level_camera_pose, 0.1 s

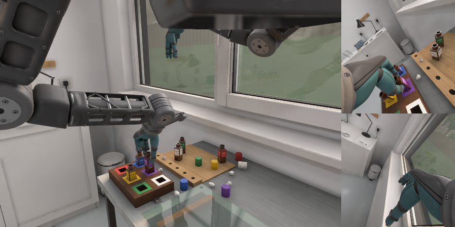R 6 11 1035, 0 100 0, -27 0 96, 96, tips 15 -12 123, 21 106 124, 4 106 125, -13 107 122. L -85 346 689, -1 100 0, 58 1 -82, 10, tips 15 -30 124, 16 -66 125, 6 -45 63, -11 -43 56. Camera 432, -1 27 96, 100 3 0
R501503509500600500473500596096t500500500i500500500m500500500r500500500 L479587422499600500558501418010t500500500i500500500m500500500r500500500

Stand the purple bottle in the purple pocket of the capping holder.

L479588422499600501558501418000t502486496i502513496m500501501
